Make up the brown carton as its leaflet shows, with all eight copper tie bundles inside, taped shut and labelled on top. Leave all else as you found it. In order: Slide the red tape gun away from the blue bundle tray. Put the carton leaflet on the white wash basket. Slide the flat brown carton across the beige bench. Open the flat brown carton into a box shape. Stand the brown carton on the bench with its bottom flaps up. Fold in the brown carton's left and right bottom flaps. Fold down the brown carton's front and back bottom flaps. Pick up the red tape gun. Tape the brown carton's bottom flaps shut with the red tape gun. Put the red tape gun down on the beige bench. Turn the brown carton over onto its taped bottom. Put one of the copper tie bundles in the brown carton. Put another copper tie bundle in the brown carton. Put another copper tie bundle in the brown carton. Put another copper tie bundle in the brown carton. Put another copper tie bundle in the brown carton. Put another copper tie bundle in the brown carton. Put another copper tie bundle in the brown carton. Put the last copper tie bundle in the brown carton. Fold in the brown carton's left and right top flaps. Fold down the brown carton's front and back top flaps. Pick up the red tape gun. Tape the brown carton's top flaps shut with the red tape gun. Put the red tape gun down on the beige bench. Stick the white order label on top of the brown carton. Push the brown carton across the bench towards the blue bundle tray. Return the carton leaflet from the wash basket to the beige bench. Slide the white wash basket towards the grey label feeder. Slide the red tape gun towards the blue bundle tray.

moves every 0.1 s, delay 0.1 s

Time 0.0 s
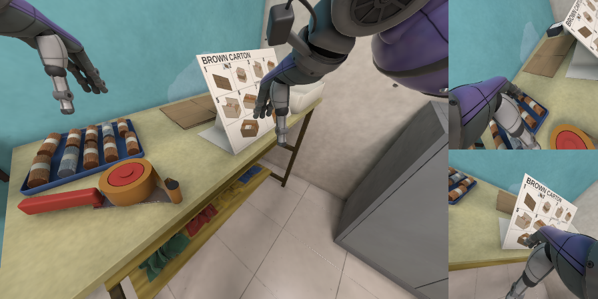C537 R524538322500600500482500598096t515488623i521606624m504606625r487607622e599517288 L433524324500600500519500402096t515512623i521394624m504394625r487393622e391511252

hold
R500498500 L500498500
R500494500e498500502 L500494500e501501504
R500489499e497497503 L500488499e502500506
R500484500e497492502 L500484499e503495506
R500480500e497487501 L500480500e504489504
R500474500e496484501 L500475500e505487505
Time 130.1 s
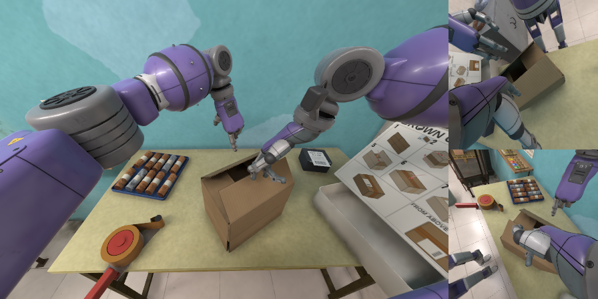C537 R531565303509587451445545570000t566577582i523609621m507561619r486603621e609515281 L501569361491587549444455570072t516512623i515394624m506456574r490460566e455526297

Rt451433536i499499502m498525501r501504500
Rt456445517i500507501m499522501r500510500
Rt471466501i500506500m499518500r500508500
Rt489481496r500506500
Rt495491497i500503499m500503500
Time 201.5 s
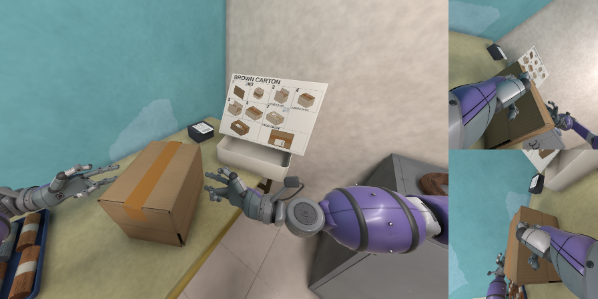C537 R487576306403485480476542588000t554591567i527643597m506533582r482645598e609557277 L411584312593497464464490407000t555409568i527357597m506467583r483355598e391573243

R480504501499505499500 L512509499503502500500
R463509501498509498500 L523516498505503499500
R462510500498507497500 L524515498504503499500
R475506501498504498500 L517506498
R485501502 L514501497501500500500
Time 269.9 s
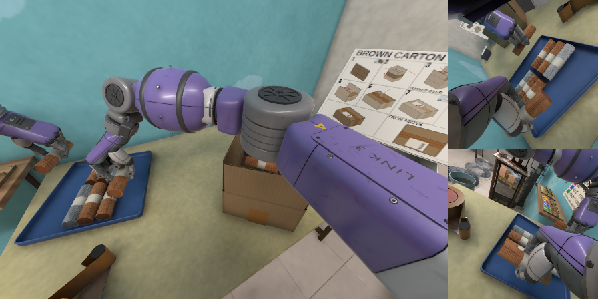C537 R433576319512599500404511476011t516529624i515566625m507545563r490543556e519527303 L373572339479594527403484481016t515477624i515437625m506455563r490457556e394535263

R521481500505494498500 L526494482499497499500
R527476502506492497500 L532493477498496498500
R534471502507490495500 L541491471497495498500
R538468502508489495500e526476502 L546491467497494498500
R540467502508489495500e529475500 L548490467497494497500
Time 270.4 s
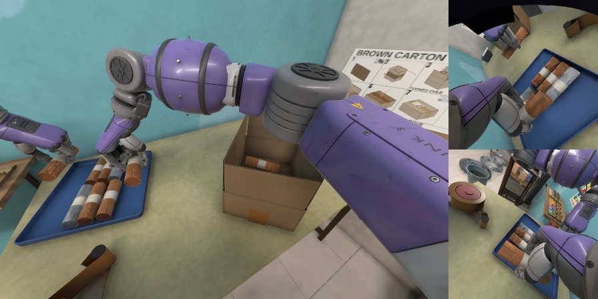C537 R446565320516598512408519466011t516529624i515566625m507545563r490543556e530520305 L388570328479595523404485475016t515477624i515437625m506455563r490457556e384542246

R540468503508489494500e526479499 L548489472497493497500
R540469504507488494500e526482498 L549487476496492497500
R541471504507488494500e526482497 L550486482494490496500
R541472504506488494500e526484496 L550483488493488496500
R542474505506487494500e526486495 L553481495492486495500e508493522
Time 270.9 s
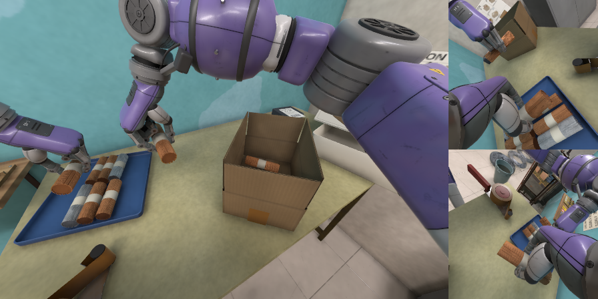C537 R464551322520594528418531453011t516529624i515566625m507545563r490543556e544509305 L410565315480597515408486465016t515477624i515437625m506455563r490457556e380542238

R543476506505486494500e526488495 L552480500491484496500
R545478507505485494500e528489494 L553478504489482496500
R545482507504485493500t502533485 L552478506488481497500
R547485509504484493500 L553477509487479497500
R548488510503484494500 L551477512487478498500
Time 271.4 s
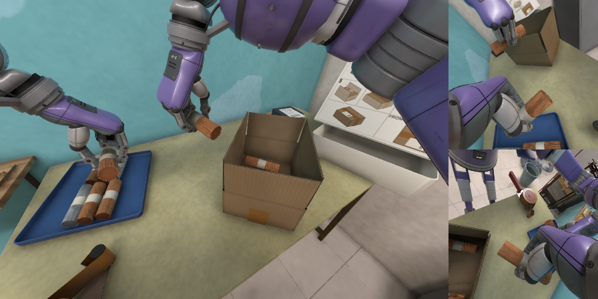C537 R488538326520588543437546437011t516529623i515566625m507545563r490543556e558503302 L440554314485599492421483441016t515477624i515437625m506455563r490457556e387537254

R548492511502483495500 L548478514487476500500
R548495511501482495500e528503494 L548478516487475501500
R549498513500482495500e528504493 L547478517487473502500e543470535
R548501513499482495500e527507493 L545478517487472503500e543462527
R548504514498481496500e527505491 L542479518487471504500e546460521
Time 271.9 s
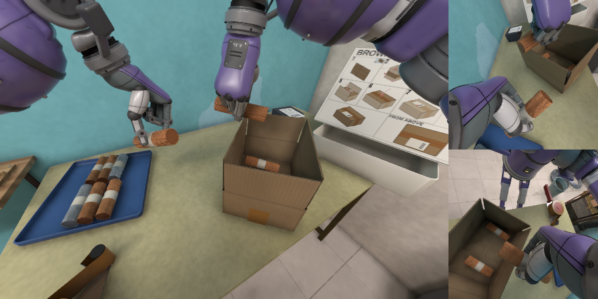C537 R513534333513585552463553423011t514530623i515566625m507545563r490543556e573505299 L465543320495593464452466419016t515477624i515437625m506455563r490457556e406526275

R545505514498481497500e525502489 L538481517489473505500e544462515
R529503509499488498500e516500492 L523488510493482503500e529475508
L508494503
R499499499
L498499500
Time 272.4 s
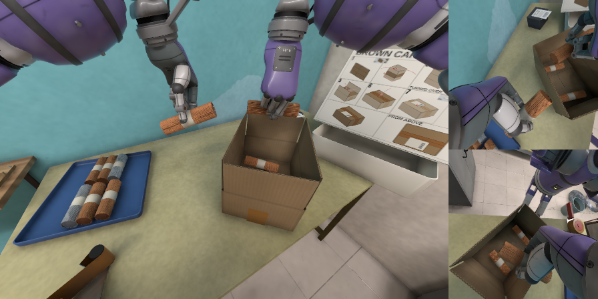C537 R530536338504585552485552416011t514530623i515566625m507545563r490543556e583507296 L480536326505586449486451414016t515477624i515437625m506455563r490457556e423511282

hold
hold
hold
Rt505533485
R499499499 L499499499
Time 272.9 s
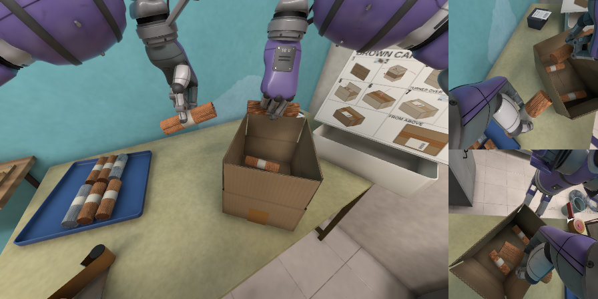C537 R530536338504585552485552416011t514530623i515566625m507545563r490543556e583507296 L480536326505586450485451414016t515477624i515437625m506455563r490457556e423511282

R499499500
hold
Lt503463486r500499500
R500499499
hold
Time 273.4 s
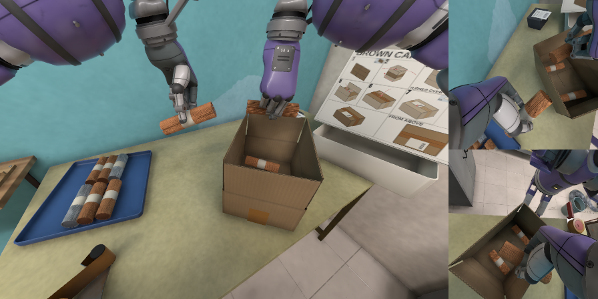C537 R530536338504585552485552416011t515530623i515566625m507545563r490543556e583507296 L480536326505586450485451414016t515477624i515437625m506455563r490457556e423511281

Re501495497
Re501488494
Re501480490
Re500478489
Re499478488 L500499499
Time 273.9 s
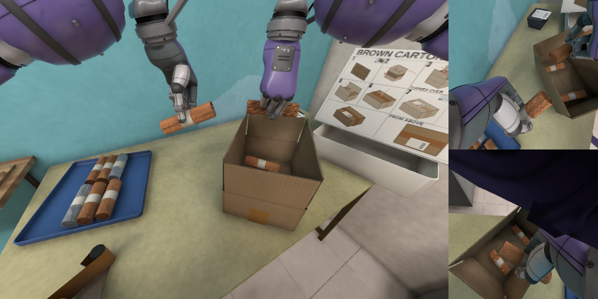C537 R530536338504585552485552416011t515530623i515566625m507545563r490543556e583502294 L480536326506586450485451414016t514477624i515437625m506455563r490457556e423511281

Re498478488
Re496478488
Re495480489
hold
hold
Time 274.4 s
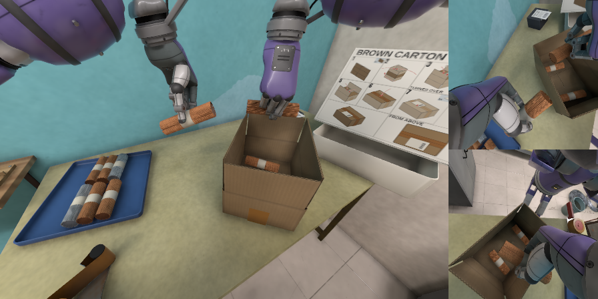C537 R530536338504585552485552416011t515530623i515566625m507545563r490543556e581492288 L480536325505586450485451414016t514477624i515437625m506455563r490457556e423512281

hold
Le499496498
Lt506463486e498485494
Le497478490
Le498476489
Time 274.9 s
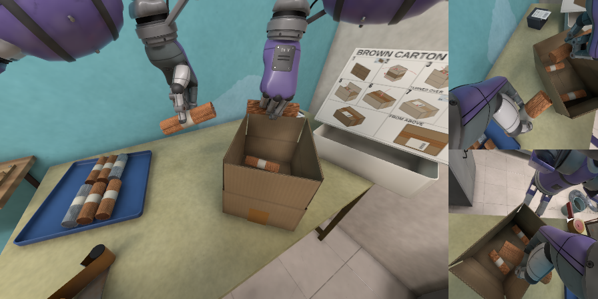C537 R530536338504585552485552416011t515530623i515566625m507545563r490543556e581491287 L480536325505586450485451414016t514477624i515437625m506455563r490457556e423509280

Le500474488
Le502474488
Le504475488
Le506475488
Le507477488
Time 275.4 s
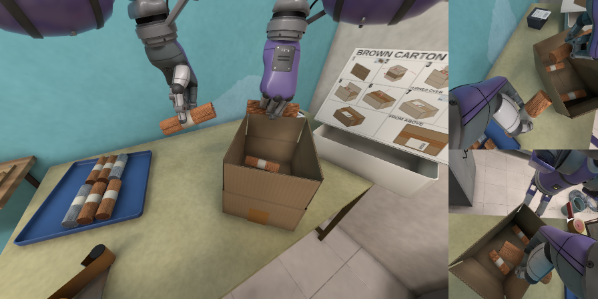C537 R530536338504585552485552416011t515530623i515566625m507545563r490543556e581491287 L480536325505586450485451414016t515477624i515437625m506455563r490457556e423497275

hold
hold
hold
R499520501e505514507
R498541502e510531515
